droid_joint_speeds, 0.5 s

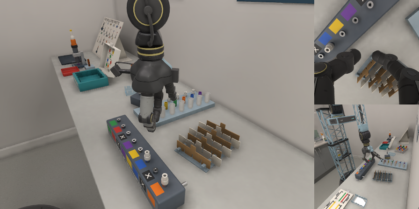R joints 21 66 2 110 5 4 -73, 586 -177 130, 2 3 -100, 67 74 4, 19, tips 0 -23 176, 30 124 158, 0 20 178, -30 119 162. Torso joints 858. Base. Camera 405 -584 434, 37 78 -50, 90 -44 -2

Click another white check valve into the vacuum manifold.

[-0.43, 0.05, -0.08, -0.28, 0.33, 0.26, 0.09, 0.87, 0.000, 0.000, 0.000, 0.000, 0.000, 0.000, 0.000, 0.000, 0.000, 0.000, 0.006, -0.005, 0.000, 0.000, 0.000, 0.000]
